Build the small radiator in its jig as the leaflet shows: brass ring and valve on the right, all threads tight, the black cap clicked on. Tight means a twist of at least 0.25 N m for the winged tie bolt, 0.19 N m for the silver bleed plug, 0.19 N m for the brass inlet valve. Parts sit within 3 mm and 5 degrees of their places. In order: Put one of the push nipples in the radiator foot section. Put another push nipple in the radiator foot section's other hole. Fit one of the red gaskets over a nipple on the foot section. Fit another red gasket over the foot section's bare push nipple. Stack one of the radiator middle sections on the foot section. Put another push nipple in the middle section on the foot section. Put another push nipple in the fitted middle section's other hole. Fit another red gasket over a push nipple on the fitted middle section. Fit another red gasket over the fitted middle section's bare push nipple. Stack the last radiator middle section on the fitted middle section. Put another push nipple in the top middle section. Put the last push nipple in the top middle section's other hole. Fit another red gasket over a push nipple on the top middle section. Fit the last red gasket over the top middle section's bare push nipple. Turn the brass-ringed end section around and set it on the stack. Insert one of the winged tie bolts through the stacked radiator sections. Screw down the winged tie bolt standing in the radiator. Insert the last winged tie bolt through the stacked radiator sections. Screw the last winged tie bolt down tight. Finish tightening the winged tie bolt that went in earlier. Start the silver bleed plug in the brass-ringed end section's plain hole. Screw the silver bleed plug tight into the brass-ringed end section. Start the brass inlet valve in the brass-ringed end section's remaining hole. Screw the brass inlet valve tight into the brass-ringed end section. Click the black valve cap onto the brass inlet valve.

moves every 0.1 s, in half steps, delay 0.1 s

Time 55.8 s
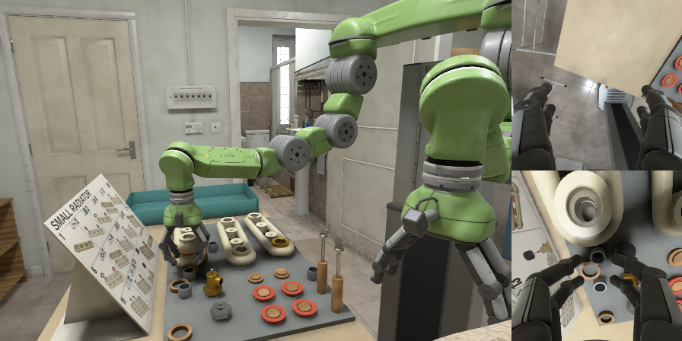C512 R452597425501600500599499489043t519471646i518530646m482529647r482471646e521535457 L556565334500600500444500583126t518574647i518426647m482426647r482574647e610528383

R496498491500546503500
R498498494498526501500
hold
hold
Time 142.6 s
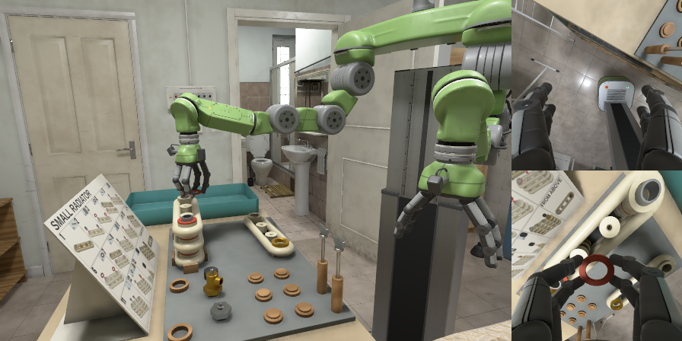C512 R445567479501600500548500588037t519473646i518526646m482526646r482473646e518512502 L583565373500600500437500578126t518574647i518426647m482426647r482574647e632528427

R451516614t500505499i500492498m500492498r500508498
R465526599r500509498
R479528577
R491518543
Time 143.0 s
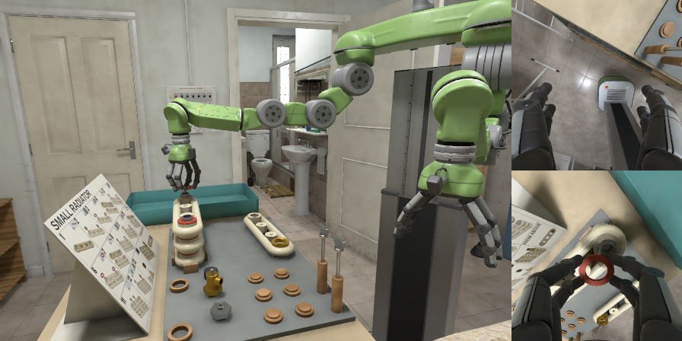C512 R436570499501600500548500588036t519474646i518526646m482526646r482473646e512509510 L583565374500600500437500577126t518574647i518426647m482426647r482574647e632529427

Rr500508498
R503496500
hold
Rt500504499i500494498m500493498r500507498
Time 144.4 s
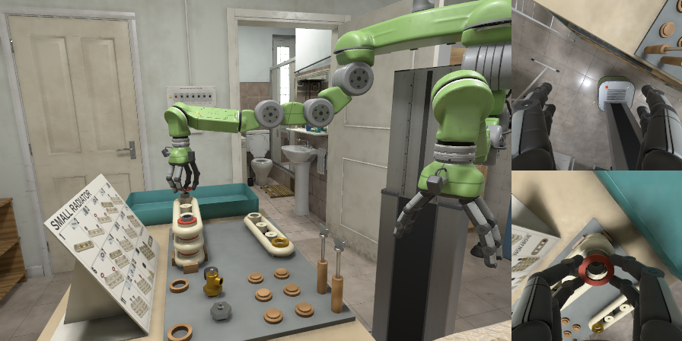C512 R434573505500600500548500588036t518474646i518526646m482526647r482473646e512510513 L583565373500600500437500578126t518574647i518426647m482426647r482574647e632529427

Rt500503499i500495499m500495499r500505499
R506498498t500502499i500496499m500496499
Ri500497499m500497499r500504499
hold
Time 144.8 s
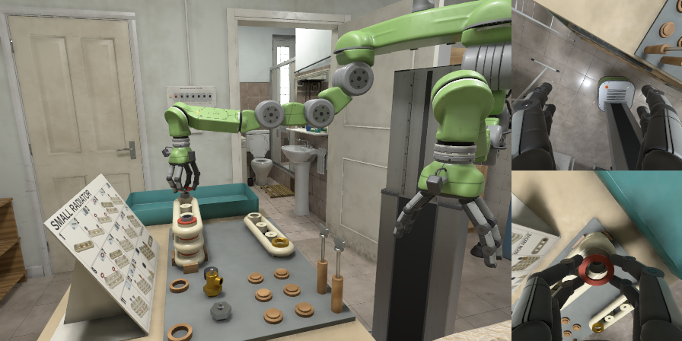C512 R435573504500600500548500588037t519473646i518527646m482527646r482473646e512510513 L583565373500600500437500578126t518574647i518426647m482426647r482574647e632529427

R503500500t500504499i500493498m500493498r500507498
R503512500t500505499i500491498m500491498r500509498
R503522500498502501500t500506499i500490498m500490498r500510498
R503526500
R503522500i500491498m500491498
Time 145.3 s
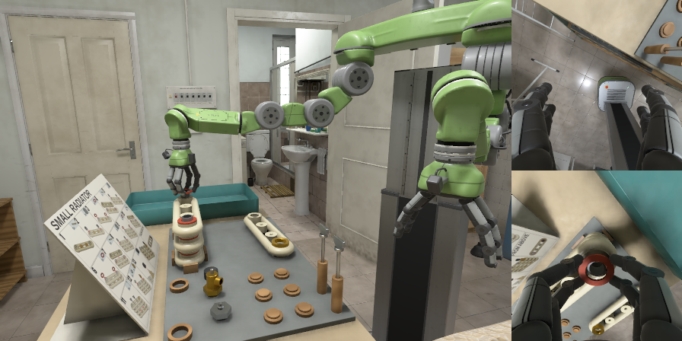C512 R435576504500600499549500587036t519474646i518526646m482526646r482473646e512512513 L583565373500600500437500578126t518574647i518426647m482426647r482574647e632529427

R503510500t499504499i500493498m500493498r500508498
Rt499503499i500495499m500495499r500507498
Rt500502499i500496499m500496499r500505499
Ri500497499m500496499
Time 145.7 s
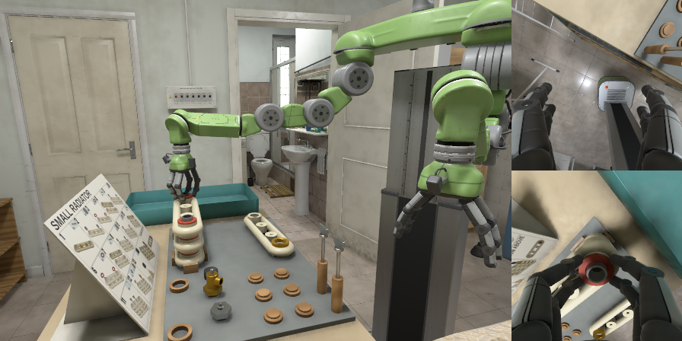C512 R435579504500600499549500587037t518473646i518526646m482526646r482473646e512513513 L583565373500600500437500578126t518574647i518426647m482426647r482574647e632529427

Rt500502499m500497499r500503499
R503500500t500501500i500499500m500499500r500501500
Rt500499500i500500501m500501500r500499500
Rt500498500i500501500m500501500r500499500
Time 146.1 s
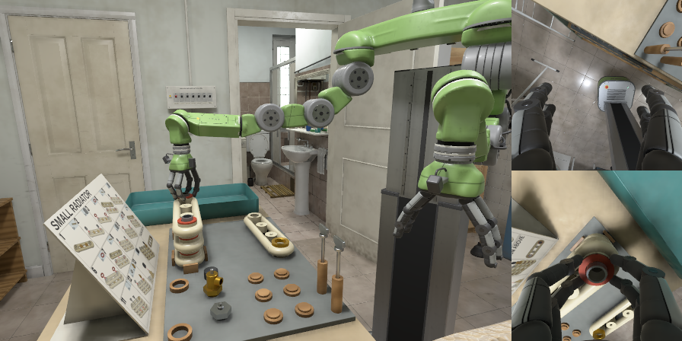C512 R435579504500600499549500587038t519473646i518527646m482527646r482472646e512513513 L583565373500600500437500578126t518574647i518426647m482426647r482574647e632529427

Rt500498500i500502500m500502500r500498500
Rt500497500i500503499m500502500r500498500
Rt500494500i500507500m500507500r500494500
hold
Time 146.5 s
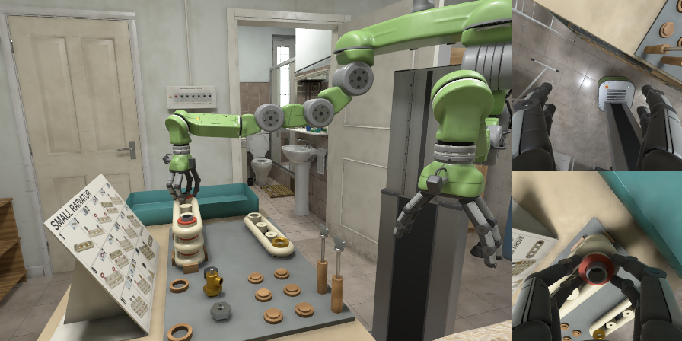C512 R434579504500600499549501587044t519470646i518529646m482529647r482470647e512513513 L583565373500600500437500578126t518574647i518426647m482426647r482574647e632529427

hold
hold
hold
R510474497t499496501i500504500m500504500r500496500
R522456497t499491501i500509500m500509500r500491500
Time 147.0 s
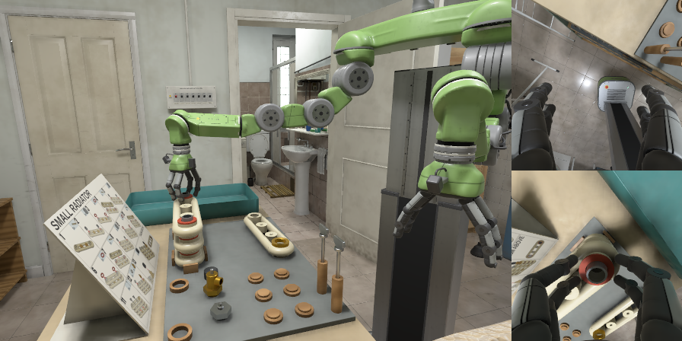C512 R435579504500600499549500587053t519465646i518535647m482535646r482466647e512513513 L583565373500600500437500578126t518574647i518426647m482426647r482574647e632529427

R555464488t500486500i500514500m500514500r500486500
R593490478t500484500i500517500m500517500r500483500
R617512471t500487500i500514500m500513500r500486500
R627526468500502497500i500508500m500508500
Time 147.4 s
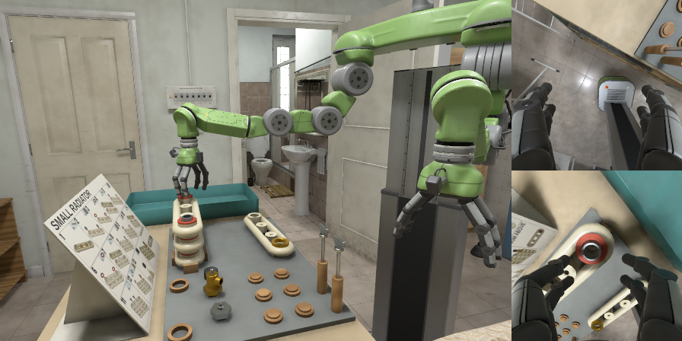C512 R444574502499600499549501587081t518451647i518548647m482548647r482452647e522518512 L583565374500600500437500578126t518574647i518426647m482426647r482574647e632529427

R629536467500516497500
R627542468500532497500
R626546469499548496500
R624550470499560496500
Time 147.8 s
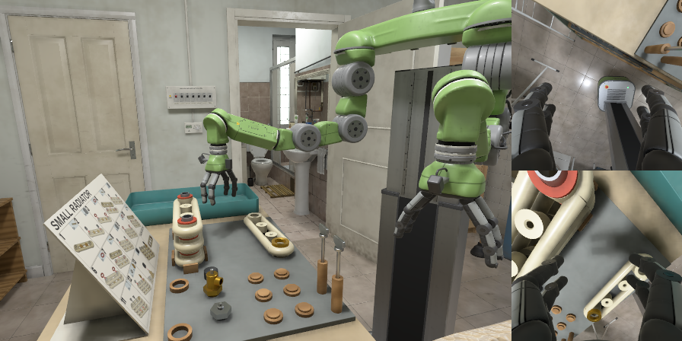C512 R470580496498600499558502581096t518444647i518556647m482556647r482444647e545532512 L583565373500600500437500577126t518574647i518426647m482426647r482574647e632528427

R622552472499564496500
R621552470500564497500
R606546473500552497500
R586540480500538497500
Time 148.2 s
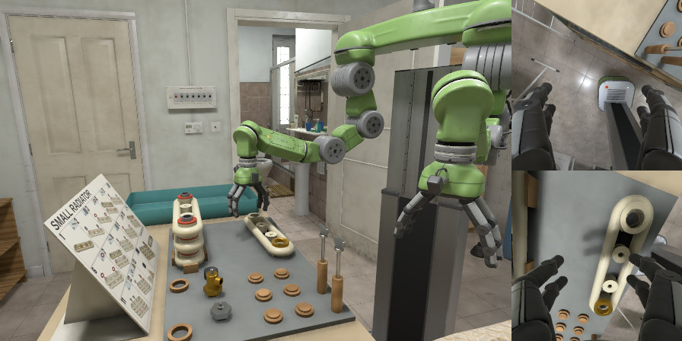C512 R497591489498600500589502545096t518444647i518556647m482556647r482444647e571546515 L583565373500600500437500578126t518574647i518426647m482426647r482574647e632529427

R552524490499522496500
R520510498
hold
hold
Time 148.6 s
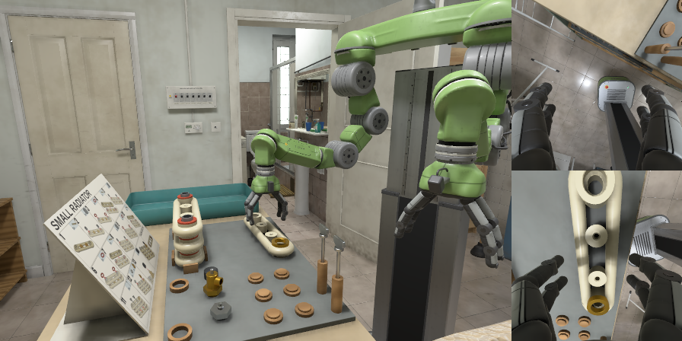C512 R506596487500600500595500533096t518444647i518556647m482556647r482444647e576548516 L583565373500600500437500578126t518574647i518426647m482426647r482574647e632529427

hold
R503498500
hold
R501500502
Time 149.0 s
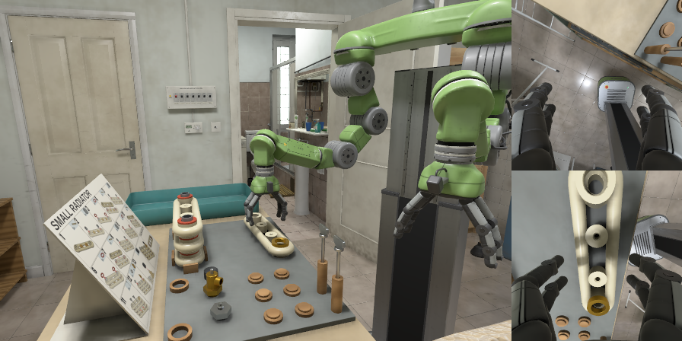C512 R506596487500600500594500533096t518444647i518556647m482556647r482444647e576547516 L583565373500600500437500578126t518574647i518426647m482426647r482574647e632529427

hold
hold
R500498500
hold
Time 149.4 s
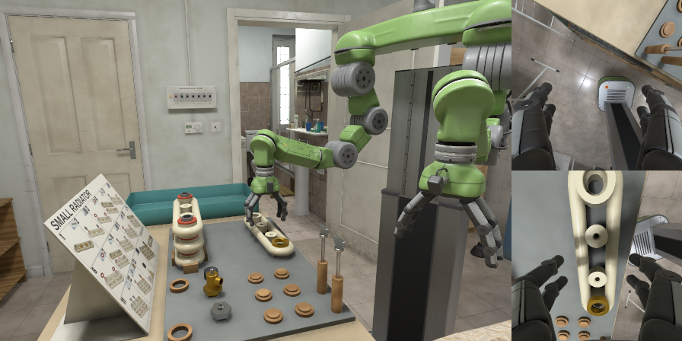C512 R506596487500600500594500533096t518444647i518556647m482556647r482444647e576548516 L583565373500600500437500578126t518574647i518426647m482426647r482574647e632529427

R501510502
R502538503501500502500
R503556505
R504556502
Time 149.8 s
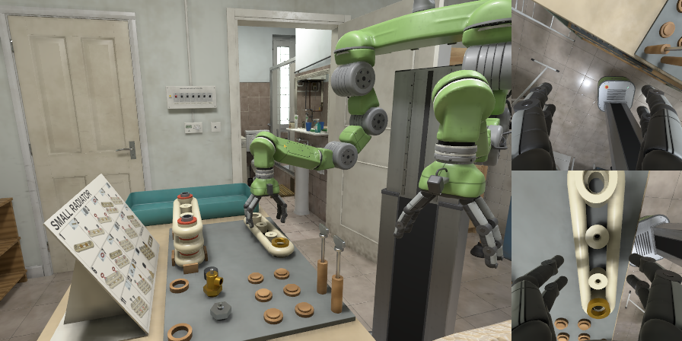C512 R506599487500600500594500533096t518444647i518556647m482556647r482444647e576549517 L583565373500600500437500578126t518574647i518426647m482426647r482574647e632529427

R503540500t500508500i500496500m500496500r500505500
R501520502t500513500i500490500m500490500r500510500
R501506502i500489500m500489500r500512500
Rt500502500i500494500m500494500r500506500
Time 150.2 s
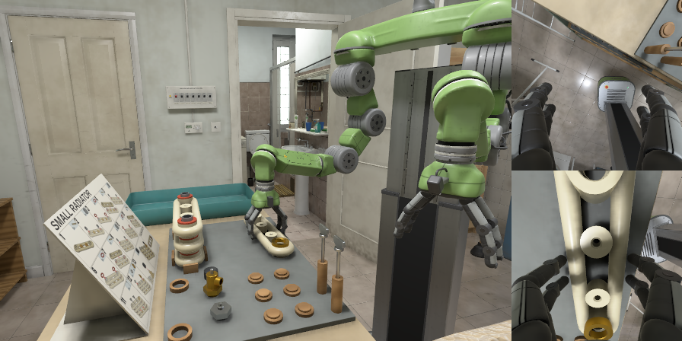C512 R506608487500600500594500533082t518452647i518550647m482550647r482451647e577552517 L583565373500600500437500578126t518574647i518426647m482426647r482574647e632529427

Rt500510500i500482500m500482500r500516500
Rt500521497i500468496m500468496r500530496
Rt500524497i500464495m500465495r500535495
hold
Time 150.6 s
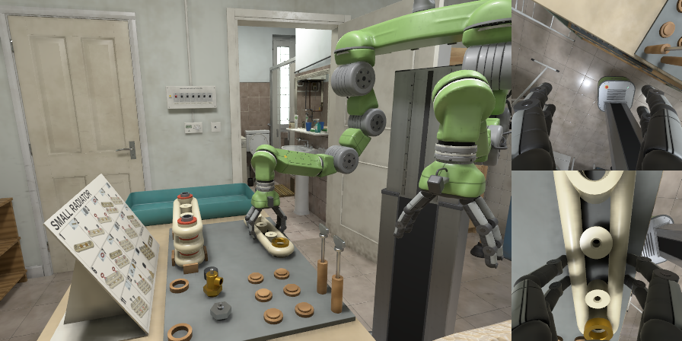C512 R506608487500600500594500533079t518453647i518548647m482548647r482453647e577552517 L583565373500600500437500578126t518574647i518426647m482426647r482574647e632529427

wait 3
R501500502
hold
hold
R501478502500506500500
R498454501500514500500
R493426500498530501500
R492406499500546500500
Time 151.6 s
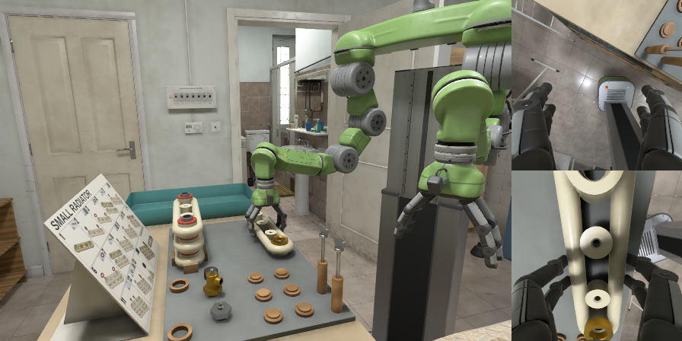C512 R506603487500600500597500526079t518453647i518548647m482548647r482453647e576550517 L583565373500600500437500578126t518574647i518426647m482426647r482574647e632529427

R485400496500560500500
R478406494501566502500
R471420494500570500500
R467428494500572500500
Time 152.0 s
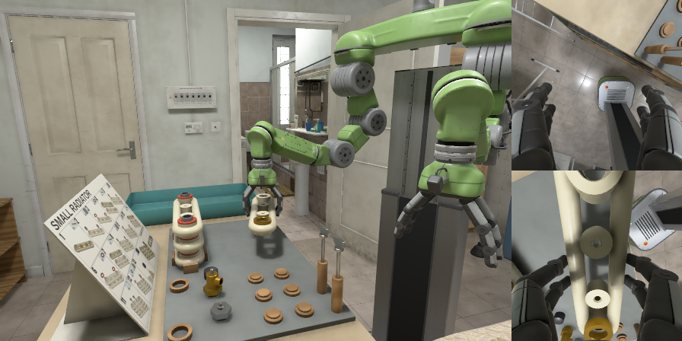C512 R503587487500600500599500490079t518453647i518548647m482548647r482453647e572545515 L583565373500600500437500578126t518574647i518426647m482426647r482574647e632529427

R464438494500570500500
R463444492500570500500
R461450494500570500500
R459456495501568502500
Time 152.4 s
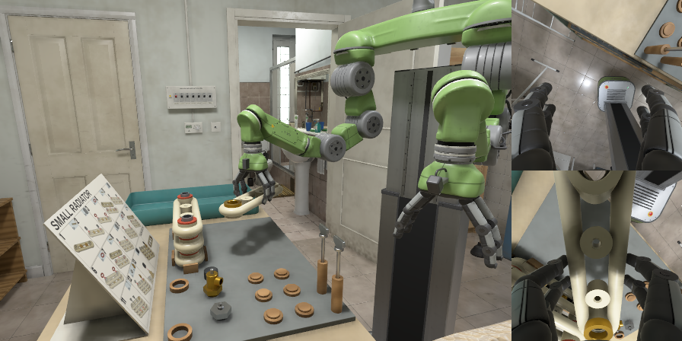C512 R494574485500600500577500437079t518453647i518548647m482548647r482453647e560538511 L583565373500600500437500578126t518574647i518426647m482426647r482574647e632529427

R458460493500568503500
R457466491498568501500
R454470491498570501500
R453474492500570500500
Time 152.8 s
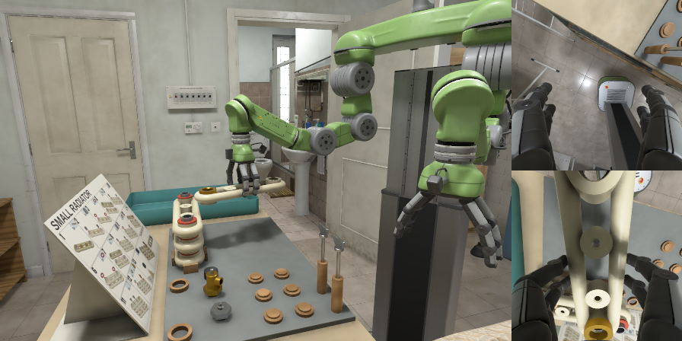C512 R486568484500600500543500410079t518453647i518548647m482548647r482453647e553533509 L583565373500600500437500578126t518574647i518426647m482426647r482574647e632529427

R453476492501570502500
R451480490501568502500
R451482490500568503500
R450486492500570503500
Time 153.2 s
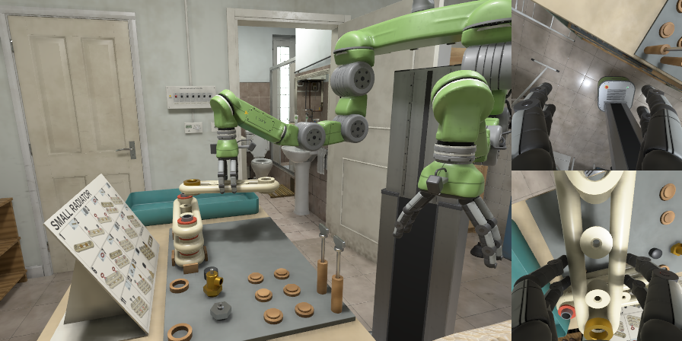C512 R475564482501600501494501400079t518453647i518548647m482548647r482453647e543529505 L583565373500600500437500578126t518574647i518426647m482426647r482574647e632529427

R447488491500570503500
R446490490500568503500
R443494489500568503500
R440498489500570503500
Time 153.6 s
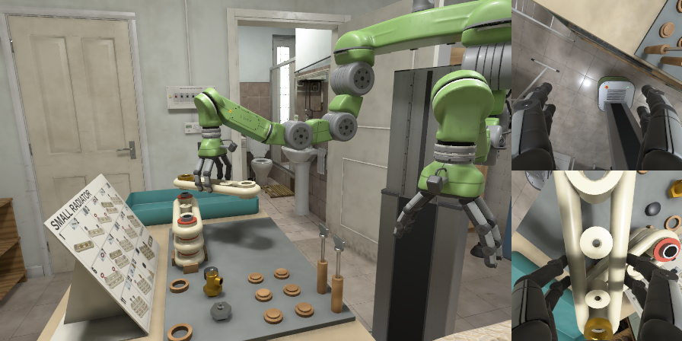C512 R463563480501600501446502416079t518453647i518548647m482548647r482453647e532527502 L583565373500600500437500578126t518574647i518426647m482426647r482574647e632529427

R437500488500570503500
R436504489498568504500
R437508488498562504500
R444510491498552504500
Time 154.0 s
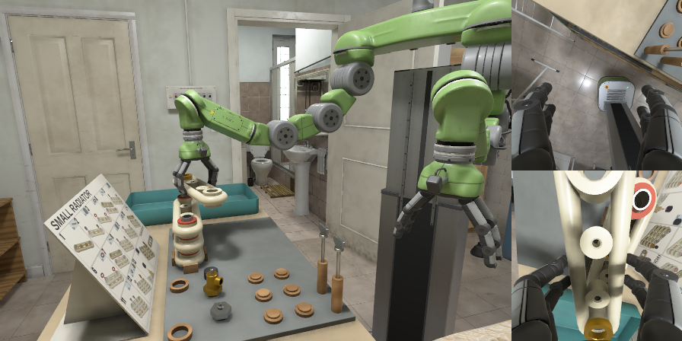C512 R450565477502600501412502453079t518453647i518548647m482548647r482453647e519526499 L583565373500600500437500578126t518574647i518426647m482426647r482574647e632529427

R468504493498530504500
hold
R504494499500500503500
hold
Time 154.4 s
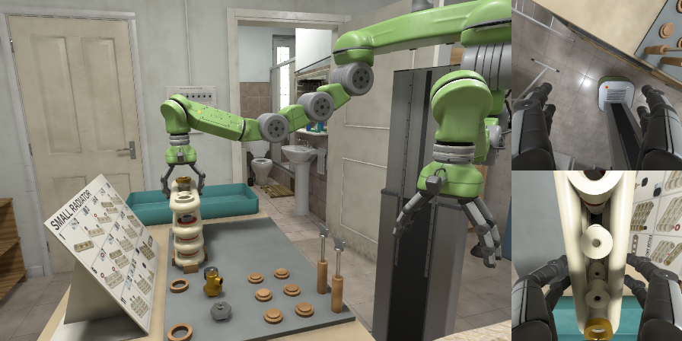C512 R441568475501600500403501476079t518453647i518548647m482548647r482453647e514521498 L583565373500600500437500578126t518574647i518426647m482426647r482574647e632529427

hold
hold
hold
R504492499
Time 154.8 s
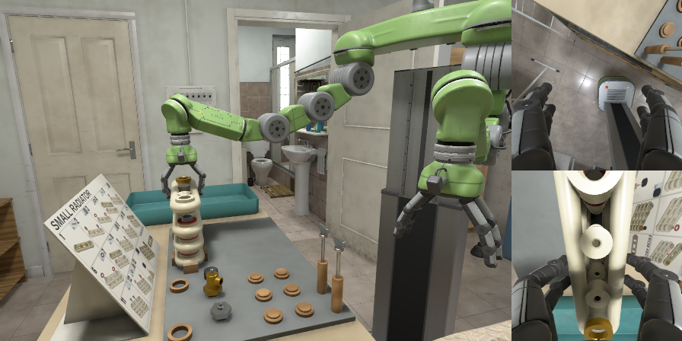C512 R441568475501600500403501476079t518453647i518548647m482548647r482453647e514521498 L583565373500600500437500578126t518574647i518426647m482426647r482574647e632529427

R507490500
R507490500
hold
hold
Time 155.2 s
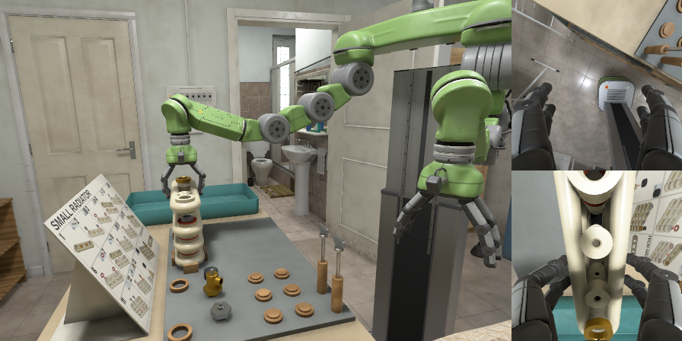C512 R442568475501600500403501475079t518453647i518548647m482548647r482453647e514521498 L583565373500600500437500578126t518574647i518426647m482426647r482574647e632529427

hold
hold
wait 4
R508490501
hold
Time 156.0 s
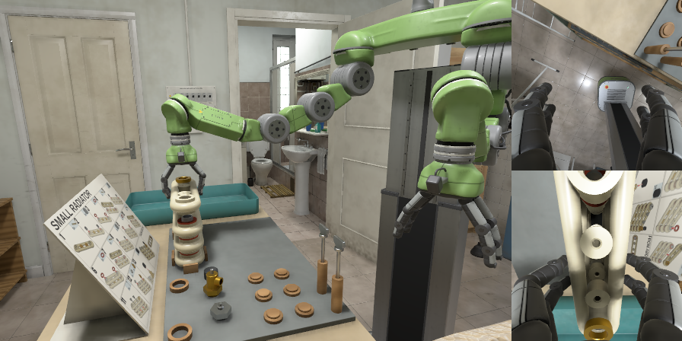C512 R442567475501600500403501475079t518453647i518548647m482548647r482453647e514521498 L583565373500600500437500578126t518574647i518426647m482426647r482574647e632529427

hold
hold
R504506499501500502500
R506520498
